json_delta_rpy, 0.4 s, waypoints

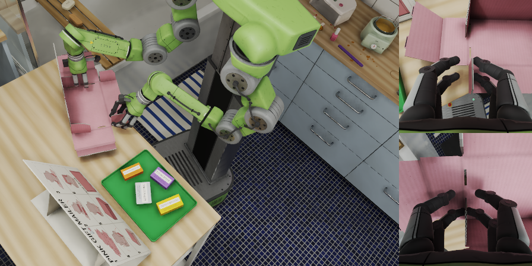R 430 -326 874, 1 -1 -100, 21 98 0, 35, tips 19 -26 146, 18 26 146, -18 7 140, -18 -6 139. L 378 -72 893, 63 -14 -76, -21 -98 0, 23, tips 18 20 146, 18 -18 147, -18 -20 147, -18 23 147. Base. Camera 674 696 2157, -38 -38 -84, -85 50 15

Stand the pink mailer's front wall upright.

{"right": {"position": {"x": -1.8, "y": 0.4, "z": -6.2}, "rotation": {"roll": 0.2, "pitch": 0.8, "yaw": 0.0}, "thumb": {"thumb_x": 0.0, "thumb_y": 0.1, "thumb_z": 0.0}, "index": {"index_x": 0.0, "index_y": 0.3, "index_z": 0.1}, "middle": {"middle_x": 0.0, "middle_y": -13.9, "middle_z": -6.1}, "ring": {"ring_x": 0.0, "ring_y": 12.4, "ring_z": -5.2}}, "left": {"position": {"x": -14.0, "y": 2.4, "z": -3.4}, "rotation": {"roll": -1.3, "pitch": -6.3, "yaw": 0.1}, "grip": 0.08, "thumb": {"thumb_x": 0.0, "thumb_y": -6.5, "thumb_z": 0.0}, "index": {"index_x": 0.0, "index_y": 7.8, "index_z": 0.0}, "middle": {"middle_x": 0.0, "middle_y": 7.8, "middle_z": 0.0}, "ring": {"ring_x": 0.0, "ring_y": -7.8, "ring_z": 0.0}}}
